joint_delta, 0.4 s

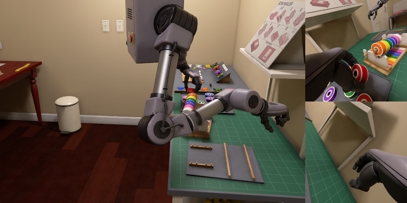R joints -27 27 134 13 -42 6, 410 -310 217, 42 0 -91, 88 25 41, 30, tips 15 24 124, 22 69 125, 5 69 126, -11 40 66, -27 38 59. L joints -21 63 103 111 -53 -60, 345 385 128, -6 -32 -95, -62 75 -22, 52, tips 14 -12 124, 23 -79 125, 5 -79 125, -12 -42 56, -28 -40 51. Torso joints 521. Base. Camera -234 -1056 670, 20 90 -38, 98 -22 0

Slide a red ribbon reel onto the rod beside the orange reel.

R500500500500500500500t500500501i500500500r500500499l500500500 L551432456551397594485t502484498i499508499m500508498r500499499l500499499 B500500500
